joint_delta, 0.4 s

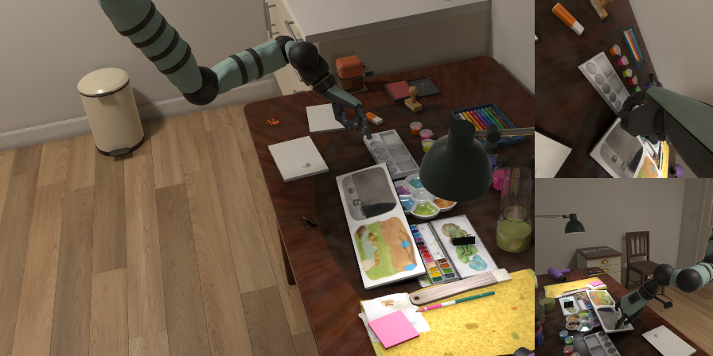R joints -19 20 82 78 -57 -70, 500 -28 102, -19 -46 -87, 98 -8 -17, 0, tips 33 78 95, 26 110 121, 5 40 64, -11 37 59, -35 81 107. Torso joints 336. Base. Camera 137 -1585 1130, 7 81 -58, 98 -18 -13

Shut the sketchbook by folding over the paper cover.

R471502438500576522500t500500501i500500500m500500500r500500500l499505500 B500500500
